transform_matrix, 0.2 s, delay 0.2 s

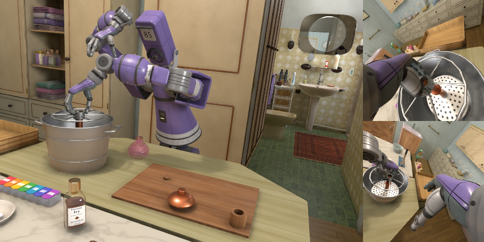R 345 -136 444, 0 0 -100, 97 -25 0, 96, tips 15 -12 123, 21 106 124, 4 106 125, -13 107 122. L 559 11 227, 0 -1 -100, -82 57 0, 37, tips 15 -21 124, 21 -73 126, 5 -73 125, -12 -67 122. Base. Camera 1160 1014 505, -76 -60 -25, -63 77 9
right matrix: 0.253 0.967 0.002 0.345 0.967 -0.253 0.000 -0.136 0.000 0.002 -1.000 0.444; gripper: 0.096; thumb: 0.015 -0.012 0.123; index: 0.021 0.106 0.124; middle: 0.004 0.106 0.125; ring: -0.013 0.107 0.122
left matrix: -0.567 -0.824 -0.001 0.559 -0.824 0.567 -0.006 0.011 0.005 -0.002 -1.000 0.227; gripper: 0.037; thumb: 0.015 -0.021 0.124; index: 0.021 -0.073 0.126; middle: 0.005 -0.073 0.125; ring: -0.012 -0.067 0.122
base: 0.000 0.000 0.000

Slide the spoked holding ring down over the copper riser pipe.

right matrix: 0.253 0.968 0.002 0.345 0.968 -0.253 0.000 -0.136 0.000 0.002 -1.000 0.444
left matrix: -0.567 -0.824 -0.002 0.559 -0.824 0.567 -0.005 0.011 0.005 -0.002 -1.000 0.224; gripper: 0.023; thumb: 0.016 -0.035 0.121; index: 0.021 -0.064 0.124; middle: 0.004 -0.068 0.124
